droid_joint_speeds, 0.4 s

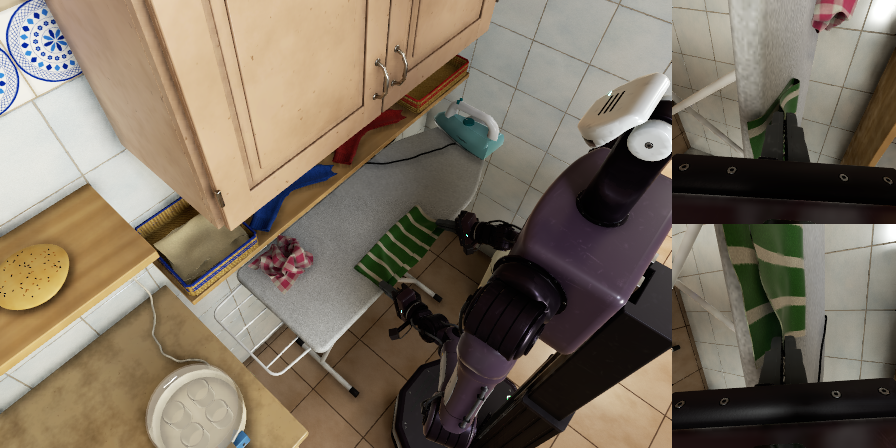R joints -13 46 -56 91 44 -5 -44, 410 -245 905, 91 9 -40, 41 0 91, 2. L joints -6 21 -67 80 52 0 -59, 404 52 905, 94 -19 -30, 31 -1 95, 2. Torso joints 944. Base. Camera 51 623 2140, 40 -42 -81, -74 -67 -2

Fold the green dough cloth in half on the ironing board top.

[0.01, -0.01, 0.00, -0.02, -0.01, 0.01, 0.01, 1.00, 0.00, 0.00, 0.00, 0.01, 0.00, 0.00, 0.00, 1.00, 0.000, 0.000, 0.000, 0.000]
